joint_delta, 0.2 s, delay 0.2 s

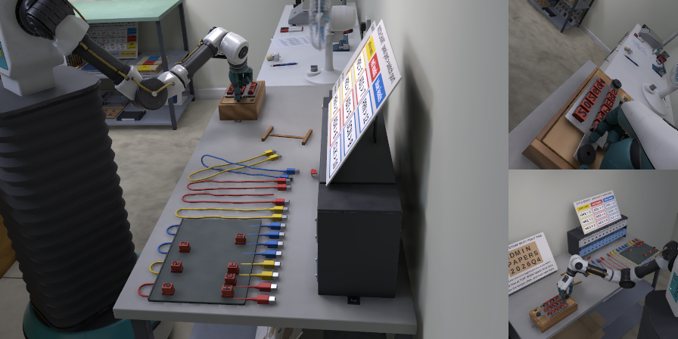R joints 32 20 84 43 -88 -40, 561 -290 928, 0 0 -100, 73 68 0, 18, tips 15 24 124, 16 71 125, 6 44 74, -10 40 66, -21 39 60. Torso joints 403. Base. Camera -581 -1591 1570, 59 65 -48, 71 -70 -7

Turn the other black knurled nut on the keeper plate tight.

R499502500504500499499t500502500i499498500m500499499r500500500l500500499 B500500500
